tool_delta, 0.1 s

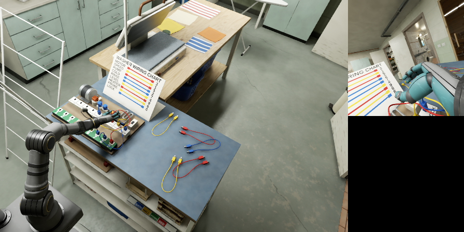R -218 1068 978, 31 29 91, 94 -24 -25, 32, tips 13 17 104, 18 61 105, 4 62 105. Base. Camera 2156, 9 73 68, 99 -12 0

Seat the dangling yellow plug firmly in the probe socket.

R473495498486472522499t500500500 B500500500
